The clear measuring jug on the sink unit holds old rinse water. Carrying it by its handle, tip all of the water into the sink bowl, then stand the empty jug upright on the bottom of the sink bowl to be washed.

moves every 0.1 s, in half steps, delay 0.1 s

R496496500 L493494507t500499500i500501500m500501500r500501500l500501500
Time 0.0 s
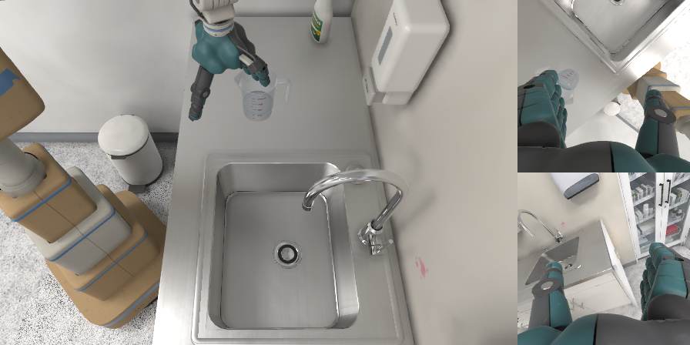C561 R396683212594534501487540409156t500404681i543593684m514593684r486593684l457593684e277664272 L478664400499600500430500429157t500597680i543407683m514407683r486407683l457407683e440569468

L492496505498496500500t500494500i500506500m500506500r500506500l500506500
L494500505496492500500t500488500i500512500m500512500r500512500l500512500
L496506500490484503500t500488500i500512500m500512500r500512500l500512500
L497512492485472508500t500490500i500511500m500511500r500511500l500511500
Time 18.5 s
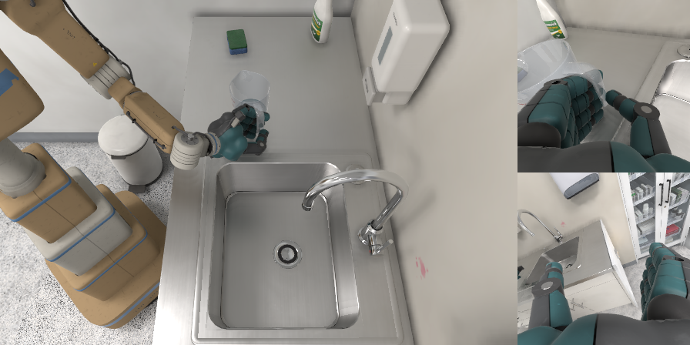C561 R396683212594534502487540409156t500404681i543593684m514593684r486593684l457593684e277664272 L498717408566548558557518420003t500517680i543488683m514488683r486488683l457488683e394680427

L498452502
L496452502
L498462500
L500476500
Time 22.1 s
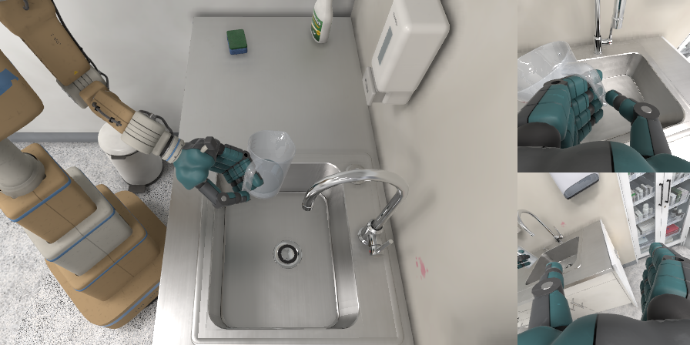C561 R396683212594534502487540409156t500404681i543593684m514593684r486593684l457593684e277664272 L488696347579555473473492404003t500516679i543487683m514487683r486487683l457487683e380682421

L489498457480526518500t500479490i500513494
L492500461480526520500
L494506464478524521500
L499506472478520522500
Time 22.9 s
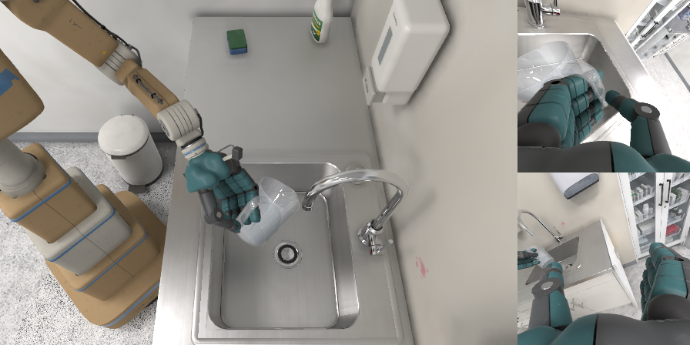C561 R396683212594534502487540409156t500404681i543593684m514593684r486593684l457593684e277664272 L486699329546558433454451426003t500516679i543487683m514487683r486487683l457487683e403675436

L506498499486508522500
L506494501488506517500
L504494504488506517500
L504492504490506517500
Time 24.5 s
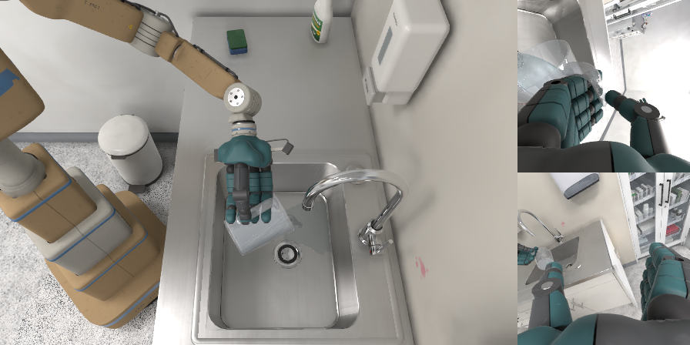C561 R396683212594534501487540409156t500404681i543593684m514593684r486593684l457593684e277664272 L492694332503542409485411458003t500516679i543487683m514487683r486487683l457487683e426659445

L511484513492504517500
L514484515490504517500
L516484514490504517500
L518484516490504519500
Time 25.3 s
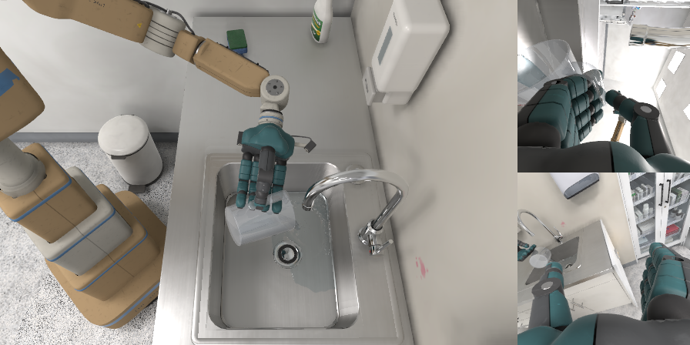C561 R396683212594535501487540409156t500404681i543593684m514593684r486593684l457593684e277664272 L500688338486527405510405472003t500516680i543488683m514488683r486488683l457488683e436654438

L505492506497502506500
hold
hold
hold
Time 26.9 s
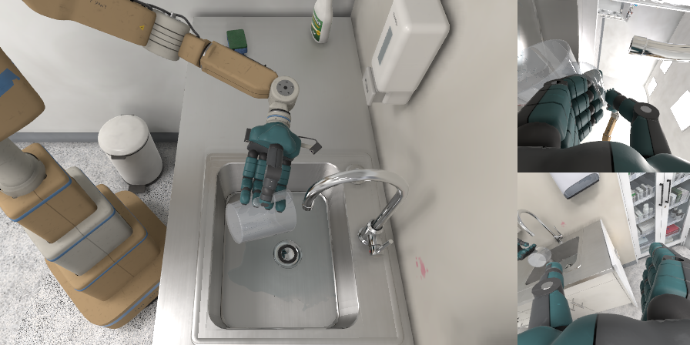C561 R396683212594535501487540409156t500404681i543593684m514593684r486593684l457593684e276664272 L502688339482522404516405475003t500516680i543488683m514488683r486488683l457488683e439653434

L492494497502502498500
L487494493503504494500
L483494488506506485500
L476494485508510479500
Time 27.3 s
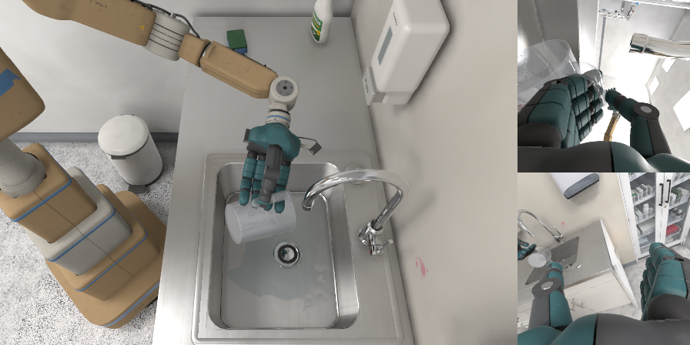C561 R396683212594535501487540409156t500404681i543593684m514593684r486593684l457593684e276664272 L501688339481524405514405474003t500516680i543488683m514488683r486488683l457488683e439653434

L472494483509514473500
L468498481511516471500
L468502481511516469500
L470504483508516467500
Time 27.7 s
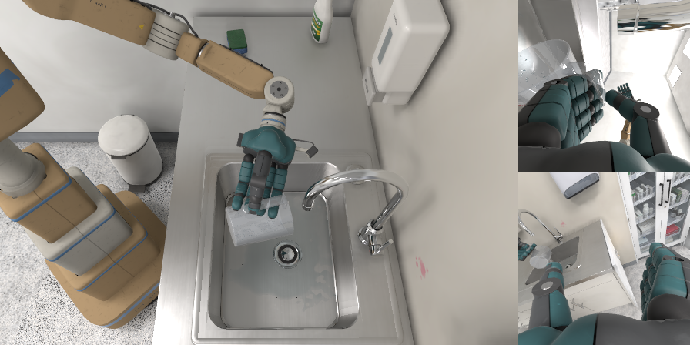C561 R396683212594535501487540409156t500404681i543593684m514593684r486593684l457593684e276664272 L496688335478534409492406466003t500516680i543488683m514488683r486488683l457488683e438653435

L472506485506516467500
L472510487506516467500
L475514489506516467500
L477516490504516467500i500511496r500512495
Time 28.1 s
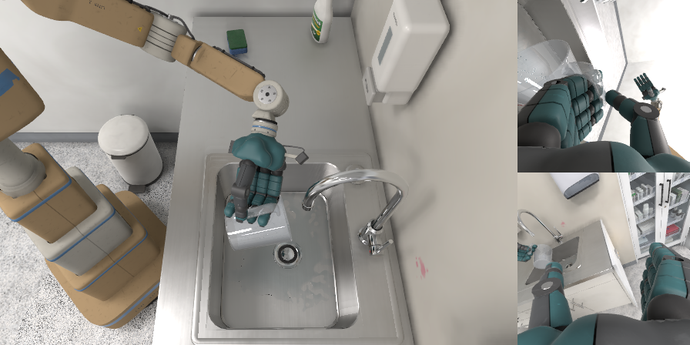C561 R396683212594535501487540409156t500404681i543593684m514593684r486593684l457593684e276664272 L490691331477546414465414464003t500516680i543488683m514488683r486488683l457488683e436655435

L481518492504514467500
L485520492504514465500
L487522491502514466500
L491524491502514466500
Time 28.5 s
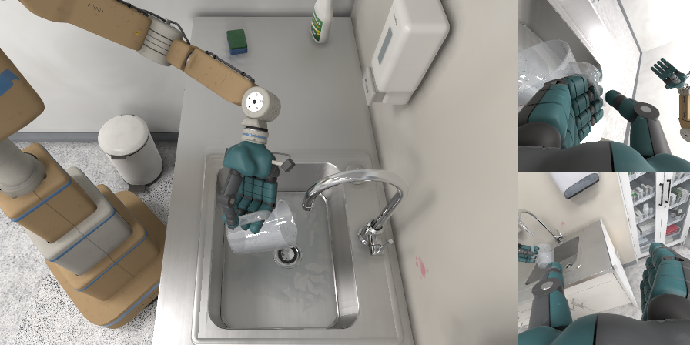C561 R396683212594535501487540409156t500404681i543593684m514593684r486593684l457593684e276664272 L486695329480553418443425466003t500516680i543488683m514488683r486488683l457488683e434658434

L495526490500514466500
L499528490500512466500
L505530489500512464500
L508530485498512464500
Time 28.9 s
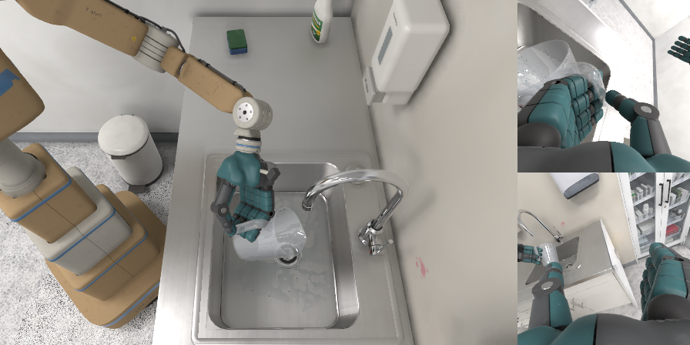C561 R396683212594535501487540409156t500404681i543593684m514593684r486593684l457593684e276664272 L485702327486558420422443473003t500516680i543488683m514488683r486488683l457488683e430661432

L514530482498510464500
L516532482498510464500
L522532478496510464500
L527532475496508464500
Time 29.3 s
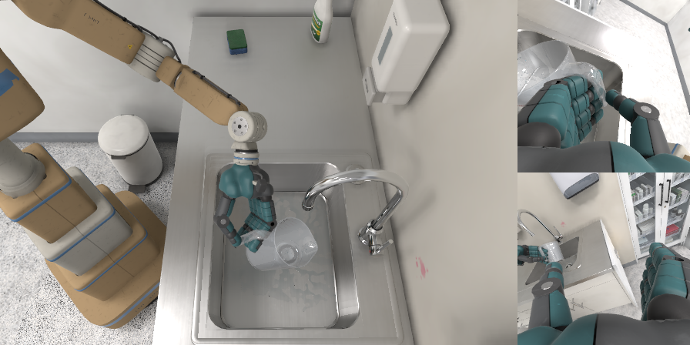C561 R396683212594535501487540409156t500404681i543593684m514593684r486593684l457593684e276664272 L489711322496560420406470482003t500516680i543488683m514488683r486488683l457488683e427665427

L531530470494508462500
L533532470494508462500
L535534470494510464500
L535534470494510464500
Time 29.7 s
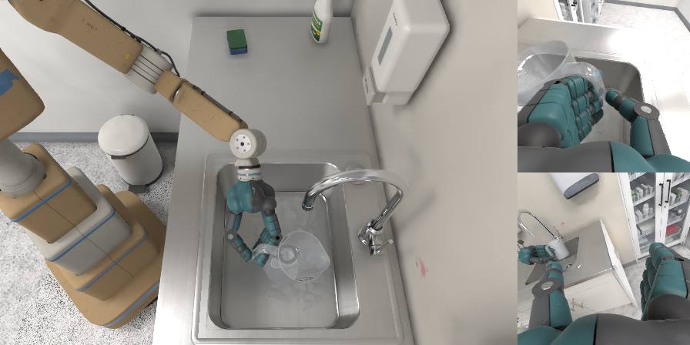C561 R396683212594535501487540409156t500404681i543593684m514593684r486593684l457593684e276664272 L496719316506556417401496490003t500516680i543488683m514488683r486488683l457488683e427667419

L533532472494508466500
L528528477495506472500
L519520488496504482500
L508514495497502488500
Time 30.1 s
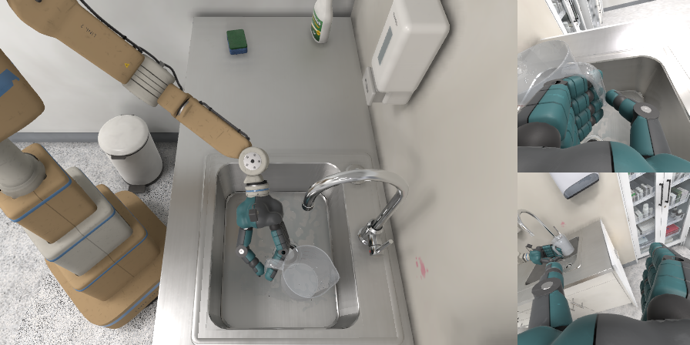C561 R396683212594535501487540409156t500404681i543593684m514593684r486593684l457593684e276664272 L504727309512550414402519497003t500516680i543488683m514488683r486488683l457488683e430665408

L502506500
L498496500500500498500
L498494502
hold
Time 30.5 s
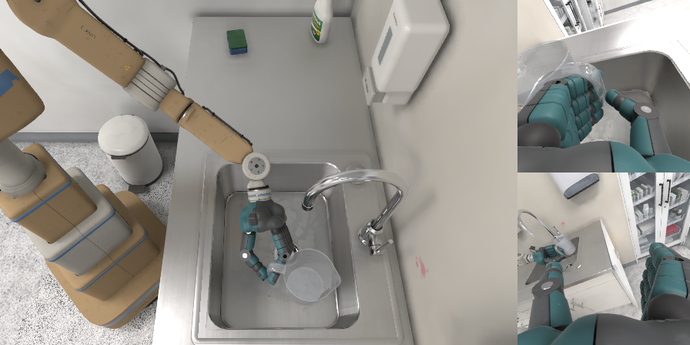C561 R396683212594534501487540409156t500404681i543593684m514593684r486593684l457593684e276664272 L505730308513548413403523498003t500516680i543488683m514488683r486488683l457488683e431664404

L498494502500500498500
hold
R498498502 L496496502t500481492m500513494r500513494
R498504502e511510495 L496504502e507504489
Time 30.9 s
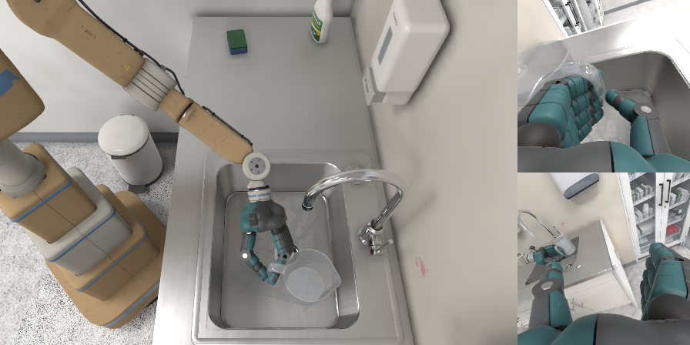C561 R396683212594534502487540409156t500404681i543593684m514593684r486593684l457593684e276664272 L505730308513548413403524499003t500516680i543488683m514488683r486488683l457488683e431664404

R498518502e511524495 L498518502e507518489
R498534502e512538497 L498532502e507530487
R498546502e514542498 L498542502e508534483
R498546502e514542498 L496544502e508532481
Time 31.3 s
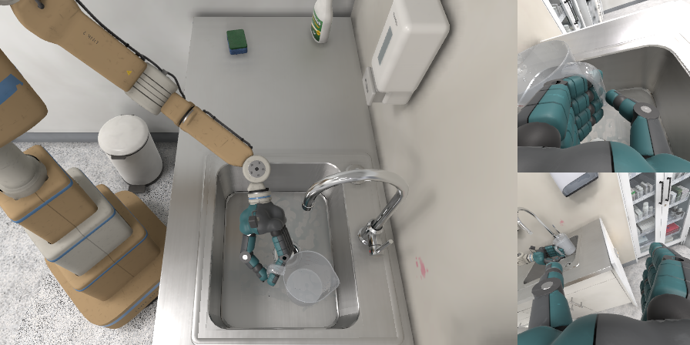C561 R396688212594535501487540409156t500404681i543593684m514593684r486593684l457593684e276669272 L505735308513548413403524499003t500516680i543488683m514488683r486488683l457488683e431669404

R498540502e512540497 L496538502e506532485
R498532502e511538495 L498530502e507534489
R496534502e510538495 L498530502e507534489
R496538500e511540495 L496536502e507534487
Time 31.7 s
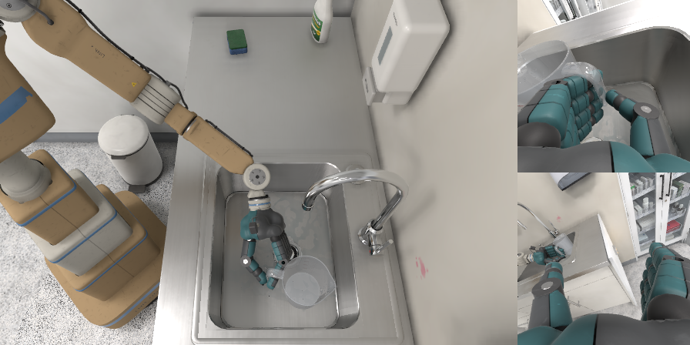C561 R396698212594534502487540409156t500404681i543593684m514593684r486593684l457593684e277678272 L505745308513548413403524499003t500516680i543488683m514488683r486488683l457488683e432677403

R498536500e511540495 L496534502e507536489
R500530502e511538495 L498530500e505536491
R498522502e507536493 L498520502e504538498
Re507520493 L496506502e504520498
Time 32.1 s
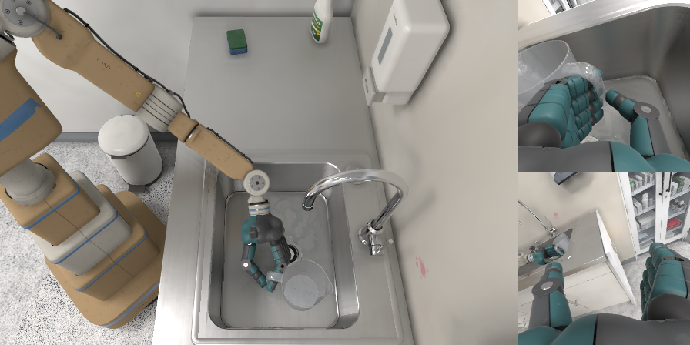C561 R396706212594534502487540409156t500404681i543593684m514593684r486593684l457593684e277687272 L505752308513548413403524499003t500516680i543488683m514488683r486488683l457488683e432686403

Le505502491
R498496502
hold
hold
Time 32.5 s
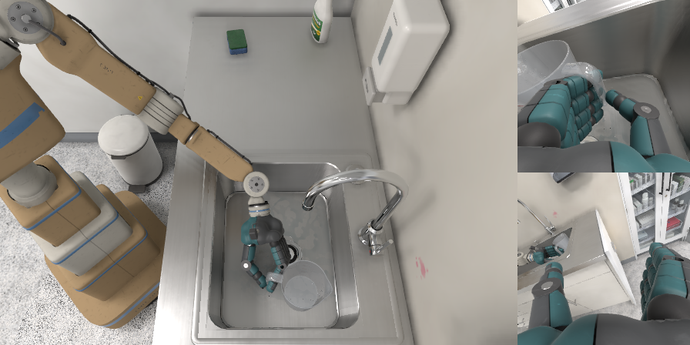C561 R396708212594534501487540409156t500404681i543593684m514593684r486593684l457593684e276689272 L505755308513548413403524499003t500516680i543488683m514488683r486488683l457488683e431690405

L498496502
L498500502
L498502502500500500500
L498504500500500502500
